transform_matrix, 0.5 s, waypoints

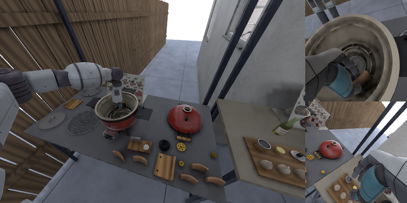R 425 -521 499, 0 0 -100, 94 34 0, 32, tips 21 32 153, 34 84 155, 9 84 154. L 700 461 177, 37 22 -90, 79 43 43, 9, tips 22 -44 152, 33 -74 155, 9 -73 154. Base. Head 16 41. Camera 185 24 734, 72 21 -66, 28 -96 0
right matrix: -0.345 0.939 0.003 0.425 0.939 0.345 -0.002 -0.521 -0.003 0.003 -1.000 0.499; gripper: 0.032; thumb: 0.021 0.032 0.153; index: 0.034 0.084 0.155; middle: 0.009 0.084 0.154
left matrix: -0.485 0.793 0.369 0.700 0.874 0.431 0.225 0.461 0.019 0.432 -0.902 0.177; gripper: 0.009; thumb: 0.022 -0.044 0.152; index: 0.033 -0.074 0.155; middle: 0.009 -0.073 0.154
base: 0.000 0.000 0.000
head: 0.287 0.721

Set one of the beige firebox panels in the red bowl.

right matrix: -0.345 0.939 0.004 0.425 0.939 0.345 -0.002 -0.521 -0.003 0.003 -1.000 0.499; gripper: 0.031; thumb: 0.022 0.032 0.153
left matrix: -0.474 0.812 0.340 0.700 0.880 0.426 0.210 0.459 0.026 0.399 -0.917 0.175; gripper: 0.000; thumb: 0.023 -0.057 0.148; index: 0.032 -0.065 0.152; middle: 0.009 -0.066 0.151
head: 0.286 0.721
